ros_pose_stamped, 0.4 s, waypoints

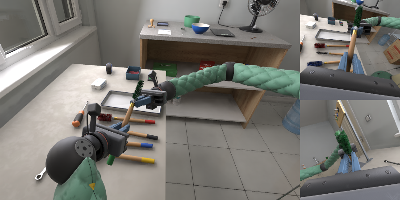R 801 -120 236, 40 88 26, 91 -34 -25, 11. L 821 -37 199, -16 -89 -42, -98 17 0, 16. Camera 680 308 577, 14 -79 -59, -98 -20 4
right_pose: {position: {x: 0.8011, y: -0.1200, z: 0.2359}, orientation: {x: -0.551, y: -0.261, z: -0.604, w: 0.513}}
right_gripper: {position: 0.0107}
left_pose: {position: {x: 0.8209, y: -0.0369, z: 0.1991}, orientation: {x: 0.542, y: -0.646, z: 0.345, w: 0.412}}
left_gripper: {position: 0.0162}

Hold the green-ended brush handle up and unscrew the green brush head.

right_pose: {position: {x: 0.8108, y: -0.1227, z: 0.2362}, orientation: {x: -0.290, y: -0.562, z: -0.608, w: 0.480}}
right_gripper: {position: 0.0000}
left_pose: {position: {x: 0.8209, y: -0.0362, z: 0.1991}, orientation: {x: 0.538, y: -0.648, z: 0.345, w: 0.415}}
left_gripper: {position: 0.0000}
